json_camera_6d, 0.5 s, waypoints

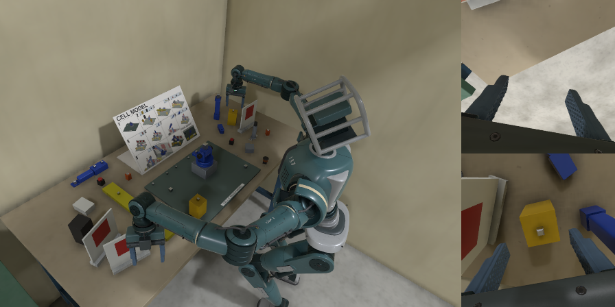R 24 -286 1708, -7 75 65, -99 -15 6, 78. L -262 338 927, -3 91 42, 98 -5 18, 75. Base. Camera 1029, 9 -75 -65
{"right": {"position": [0.024, -0.286, 1.708], "rotation": [-0.146, 0.642, -0.753, -0.987, -0.151, 0.062], "gripper": 0.078}, "left": {"position": [-0.262, 0.338, 0.927], "rotation": [-0.187, -0.415, 0.890, 0.982, -0.049, 0.183], "gripper": 0.075}, "base": [0.000, 0.000, 0.000]}

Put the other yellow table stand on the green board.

{"right": {"position": [0.013, -0.229, 1.753], "rotation": [-0.149, 0.640, -0.754, -0.985, -0.165, 0.055], "gripper": 0.078}, "left": {"position": [-0.261, 0.337, 0.928], "rotation": [-0.185, -0.414, 0.891, 0.982, -0.044, 0.183], "gripper": 0.075}, "base": [0.000, 0.000, 0.000]}
